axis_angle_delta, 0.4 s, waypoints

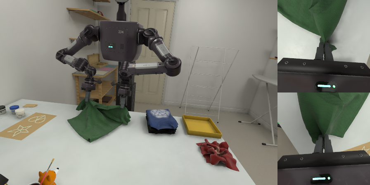R 281 -155 121, 25 0 -97, 97 0 25, 4. L 278 116 122, 25 0 -97, -97 0 -25, 3. Base. Camera 1106 424 548, -91 -22 -34, -26 96 7

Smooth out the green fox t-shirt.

right position: -0.2 -0.1 0.2; rotation: -0.42 -0.20 0.88 0.4; gripper: 0.2
left position: -0.1 0.0 0.1; rotation: 0.98 -0.06 0.17 0.2; gripper: 0.0
base: 0.0 0.0 0.0
